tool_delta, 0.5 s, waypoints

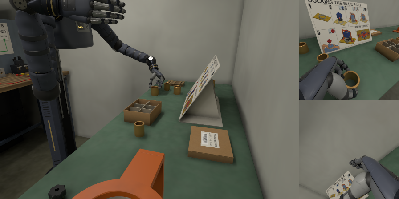R -125 -77 630, 67 10 74, 74 5 -67, 96, tips 15 -12 123, 21 106 124, 4 106 125, -13 107 122, -28 104 102. L 34 332 1175, -31 79 -54, -86 0 50, 32, tips 15 -14 124, 15 -79 125, 6 -44 70, -10 -40 62, -21 -40 56. Base. Camera 385, 0 34 94, 100 1 0

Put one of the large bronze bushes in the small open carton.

R500500500 L521499476500500500485t501480496i502521496m500500495r500499495l500499496 B500500500
